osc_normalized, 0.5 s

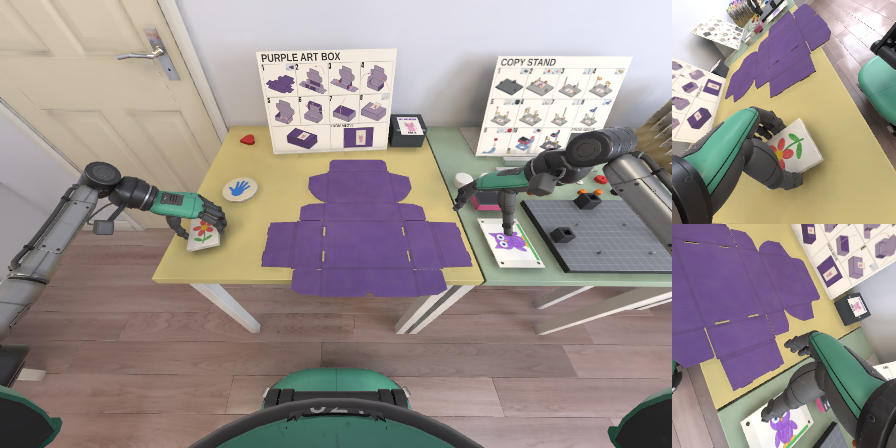R 468 -332 870, -17 -12 -98, 80 57 -21, 96, tips 15 -12 123, 21 106 124, 4 106 125, -13 107 122, -28 104 102. L 486 348 785, 2 -2 -100, -24 97 -3, 71, tips 15 -2 124, 21 -88 125, 4 -88 125, -13 -88 122, -28 -86 109. Base. Head 0 45. Camera 138 0 1278, 61 0 -80, 0 -100 0

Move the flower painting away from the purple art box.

[0.000, 0.000, 0.000, 0.000, 0.000, 0.000, -1.00, 0.000, 0.000, 0.000, 0.000, 0.000, 0.000, 0.000, 0.000, 0.000, 0.000, 0.000, 0.000, 0.000, 0.000, 0.000, -0.001, 0.005, -0.055, 0.004, 0.000, 0.000, -0.18, 0.000, 0.000, 0.000, 0.000, 0.000, 0.000, 0.000, 0.000, 0.000, 0.000, 0.000, 0.000, 0.000, 0.000, 0.000, 0.000, 0.000, 0.000, 0.000, 0.000]
